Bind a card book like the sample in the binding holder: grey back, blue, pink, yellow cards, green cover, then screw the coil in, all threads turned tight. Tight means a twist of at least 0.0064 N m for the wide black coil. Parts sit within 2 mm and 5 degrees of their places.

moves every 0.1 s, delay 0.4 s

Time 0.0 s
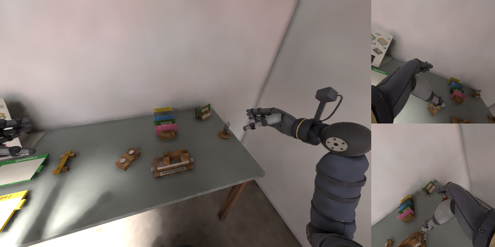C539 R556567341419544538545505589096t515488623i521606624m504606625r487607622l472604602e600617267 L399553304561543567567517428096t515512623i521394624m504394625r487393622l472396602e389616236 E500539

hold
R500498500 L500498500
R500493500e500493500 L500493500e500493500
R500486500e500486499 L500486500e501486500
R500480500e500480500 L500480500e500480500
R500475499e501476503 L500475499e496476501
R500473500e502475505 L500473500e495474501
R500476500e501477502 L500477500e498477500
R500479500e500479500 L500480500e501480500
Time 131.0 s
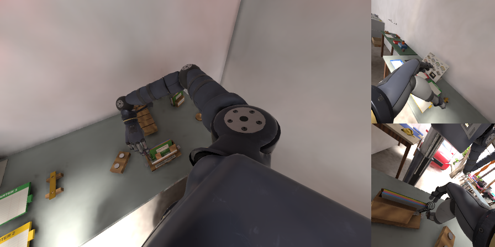C552 R451633318514596478534474410032t515523624i524570626m506570625r490540566l478539560e504565360 L381549188478543588597517516096t515512623i521394624m504394625r487393622l472396602e433612143 E443552

R500500500500503500500t500504500i500494500m500495500
R500500500501508498500t500504500i499498500m500495500
R500501500504524494500t500501500i499497499m500499500e520495505
R501501500506541491500t500505499i499496499m500499499r500500499l501501499
R502501501507550489500t501508497i499494498m500498498r500500497l501500497e544489508
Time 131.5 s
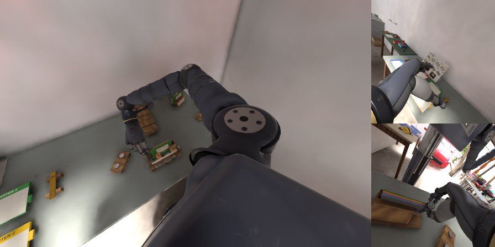C552 R451633318514597478530475408020t515528624i525563626m506564625r490540566l478539560e505565360 L381549188478543588597517516096t515512623i521394624m504394625r487393622l472396602e433612143 E443552

R502501501507552489500t501508498l501500497
R501500500507551489500t501508498i499494498m500496499r500500497
R500500499507549489500r500500497l501500497e533479502
R500500499506542491500i499494499r500500497
R500500500505533493500
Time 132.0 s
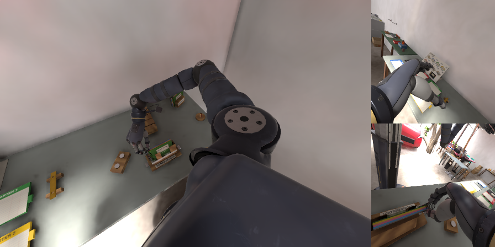C552 R451634318515597479460486409018t515529624i524562626m506563625r490540564l479539558e522561363 L381549188478543588597517516096t515512623i521394624m504394625r487393622l472396602e433612143 E443552

R501500500504528494500r500501498l500501498e507483501
R501500500504527494500
R501500499504527494500e505497500 Le500500499
R501501499504527494500r499501498l500501499e508510499 Le501499500
R500501500504528494500
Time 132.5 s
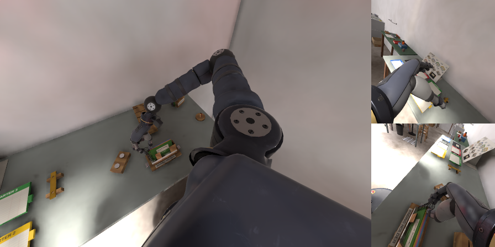C552 R451634318514597479410504457018t515529624i524562626m506562625r490540560l479539554e532552364 L381549188478543588597517516096t515512623i521394624m504394625r487393622l472396602e433612143 E443552

R500501501504530493500
R500501501505535492500
R499501500506540491500
R500500500507545490500
R500500500507549489500
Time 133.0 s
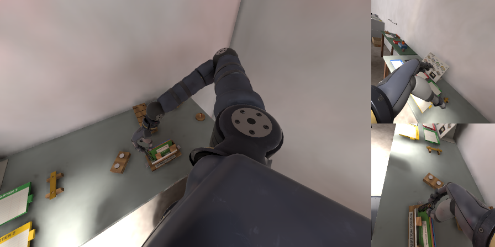C552 R451634318514596478402516507018t515529624i524562626m506562625r490541558l479541553e533554364 L381549188478543588597517516096t515512623i521394624m504394625r487393622l472396602e433612143 E443552

R499501500508552488500e444511495
R499501499508552488500
R499501499508552488500e445510487
R500501500507552487500
R500500500507552487500e457503485
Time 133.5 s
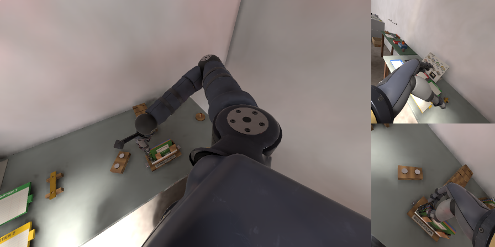C552 R451635318514597478444526579018t515529624i524562626m506562625r490541558l479541553e515560363 L381549188477543588597517517096t515512623i521394624m504394625r487393622l472396602e433612143 E443552

R501500499507551487500e459486486
R500499499506539491500e469481489
R500499500504524495500e481486492
R500500500502514496500t506508499i499497499m499495498r500501499e491490497
R501500500501512497500e491491496
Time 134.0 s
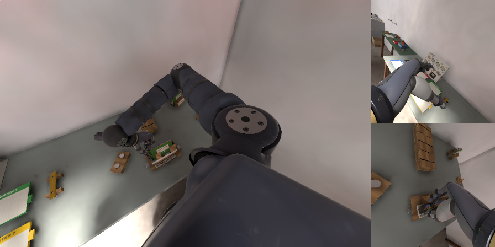C552 R451635318514597478536516592018t512529624i524560626m506563626r490541558l479541553e491561356 L381549188477543587597517517096t515512623i521394624m504394625r487393622l472396602e433612143 E443552

R500500500501512497500
R500500499501512497500e490486495
R500501498501511497500e476456485 Le501500502
R501500499502512497500i501500500r500501500e469444477
R501499500502511498500t500506498e478460480
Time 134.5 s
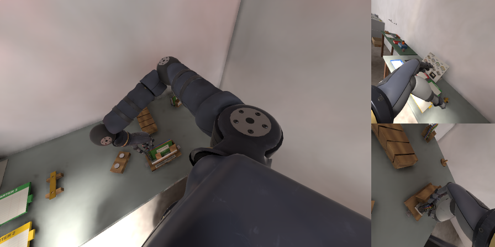C552 R451635318514597478565508576017t514529624i523558625m506564626r490542557l479541552e485555353 L381549188478543588597517517096t515512623i521394624m504394625r487393622l472396602e433612142 E443552

R500499499501506499500
R500499500
hold
Rt500505499i499500500m500491497
Rt500505499i499498499m500492497
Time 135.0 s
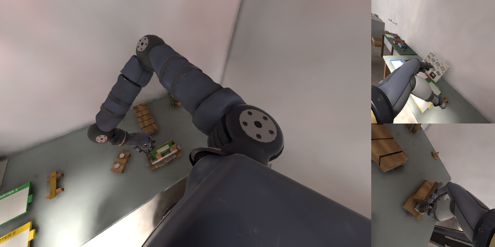C552 R451635318514597479577502563015t516531624i524558625m506565626r490542557l479541552e475538346 L381549188478543588597517517096t515512623i521394624m504394625r487393622l472396602e433612143 E443552

hold
hold
hold
R500500499t500503499i500499500m500496499
Rt500501500i500500501m500499500
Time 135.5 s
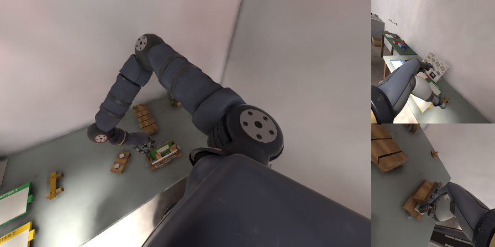C552 R451635318514597479577503563016t515530624i524557625m506564626r490543557l479541552e475538345 L381549188478543588597517516096t515512623i521394624m504394625r487393622l472396602e433612143 E443552

R500500499t500499500i500501500m500501500
Rt500498500i500503500m500503500
Rt500496500i500504500m500504500
R500497500t500494500i500510500m500506500r500499501l500500501
R499487503t500488500i500517500m500511499r500500503l500500503
R497475506t500491500m500508499r500500504l500499503
R496463507r500499504l500500503e511475502
R496455506r500500503l500500502e513471501
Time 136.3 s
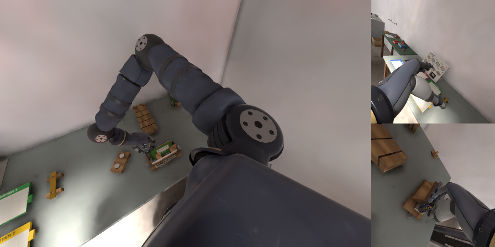C552 R451635318514597479577503563023t515527624i524561625m506569626r490542557l479541552e475538345 L381549188478543588597517516096t515512623i521394624m504394625r487393622l472396602e433612143 E443552

R502451497t500499500r500500502l500500502e515470500
R509452487r500500502e514471498
R511460483l500500501e512474497
R510470485r500500502l500500501e507476493
R506484491r500499501e503484494
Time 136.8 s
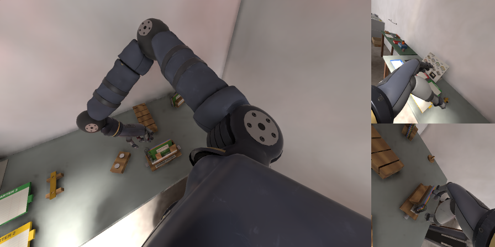C552 R450618320514597479577503563045t515517624i524577625m506578625r490542563l478541557e481525346 L381549188478543588597517516096t515512623i521394624m504394625r487393622l472396602e433612143 E443552

Rr500499501
Rr500499501l501499501
hold
hold
hold
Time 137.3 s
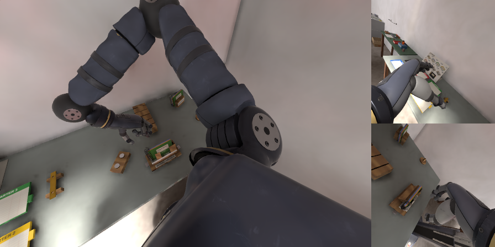C552 R454602314514597479577503563046t515516624i524577625m506578625r490541565l478540558e484515344 L381549188478543588597517516096t515512623i521394624m504394625r487393622l472396602e433612143 E443552

hold
hold
hold
hold
hold
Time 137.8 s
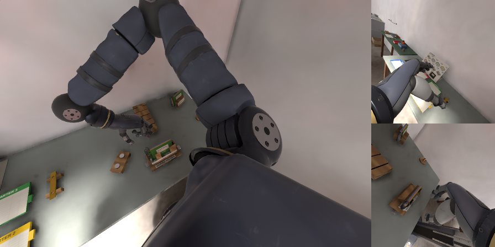C552 R454602314514597479577503563046t515516624i524577625m506578625r490540566l479539559e484515344 L381549188478543588597517516096t515512623i521394624m504394625r487393622l472396602e433612143 E443552

hold
hold
hold
hold
hold
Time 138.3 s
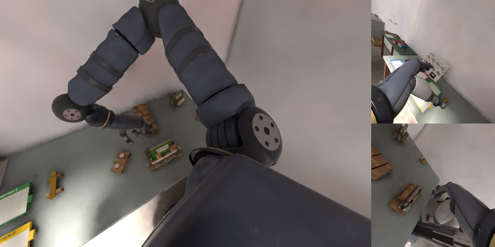C552 R454602314514597479577503563046t515516624i524577625m506578625r490540566l479539559e484515344 L381549188478543588597517516096t515512623i521394624m504394625r487393622l472396602e433612143 E443552

hold
hold
hold
hold
hold
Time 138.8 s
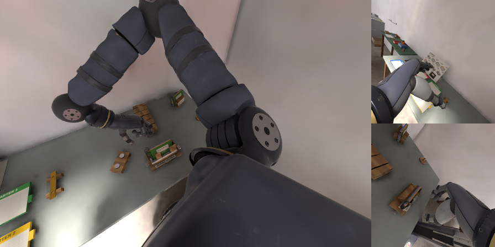C552 R454602314514597479577503563046t515516624i524577625m506578625r490540566l479539559e484515344 L381549188478543588597517516096t515512623i521394624m504394625r487393622l472396602e433612143 E443552

done
